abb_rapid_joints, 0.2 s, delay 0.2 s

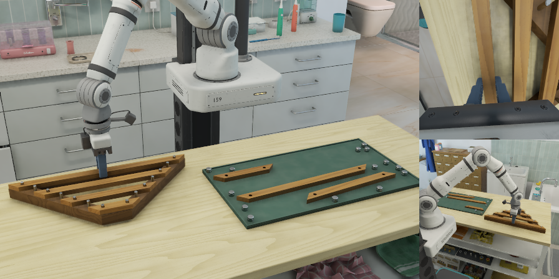R joints 54 49 94 0 37 -144, 397 -469 47, 0 0 -100, 100 -1 0, 23. Torso joints 590. Base. Camera 1626 -635 746, -83 32 -45, 36 93 1
MoveAbsJ [54.3,48.9,94.4,0.1,36.6,-144.0], vmax, fine, tool0;
g_MoveTo 23.3;
Set_torso [590.2];
Set_base [0.0,0.0,0.0];

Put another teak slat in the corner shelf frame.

MoveAbsJ [54.3,48.9,94.4,0.1,36.7,-144.0], vmax, fine, tool0;
g_MoveTo 38.3;
